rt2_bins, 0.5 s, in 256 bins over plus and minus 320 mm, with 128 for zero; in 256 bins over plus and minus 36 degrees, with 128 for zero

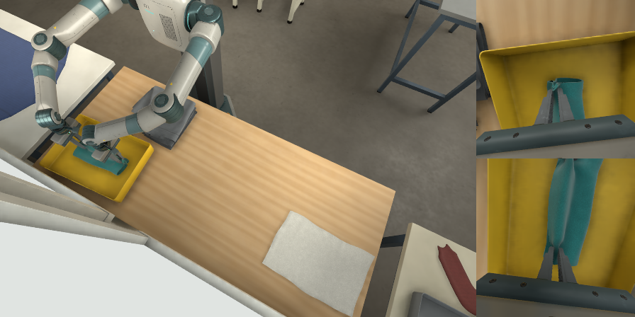R 748 -160 838, 0 1 -100, 99 11 0, 12. L 722 53 840, 0 0 -100, 99 11 0, 12. Base. Camera 854 786 1986, -34 -17 -92, -48 88 1

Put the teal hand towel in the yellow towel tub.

0 129 128 125 128 128 128 242 129 128 125 128 128 128 240 128 128 128
